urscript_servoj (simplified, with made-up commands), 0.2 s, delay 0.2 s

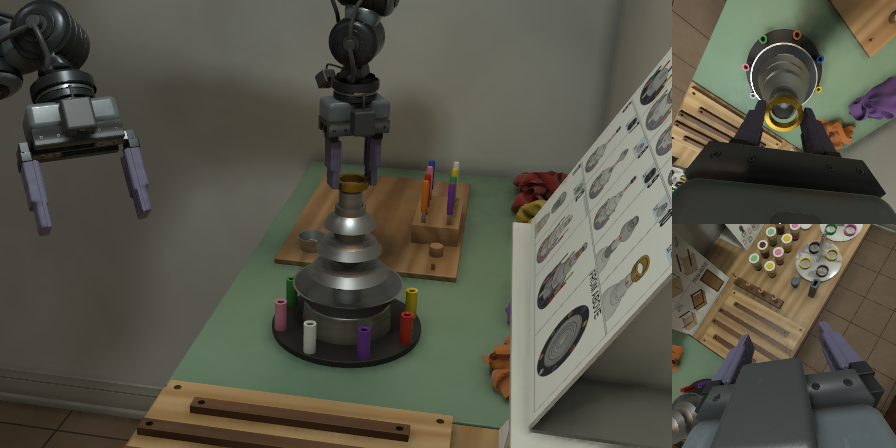R joints -18 58 -22 144 22 -88 61, 371 -335 1197, 56 -32 -77, -50 -87 0, 94. L joints 83 32 -109 106 -70 -11 124, 412 145 1102, -1 0 -100, 64 77 0, 50. Torso joints 770. Camera 1033 -952 1561, -47 79 -39, 86 52 2
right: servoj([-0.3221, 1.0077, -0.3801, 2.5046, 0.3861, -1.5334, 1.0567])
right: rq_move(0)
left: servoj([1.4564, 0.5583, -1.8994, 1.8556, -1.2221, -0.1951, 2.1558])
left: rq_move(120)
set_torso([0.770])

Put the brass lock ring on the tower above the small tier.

left: servoj([1.4379, 0.5494, -1.9058, 1.8363, -1.2076, -0.2078, 2.1444])
left: rq_move(147)
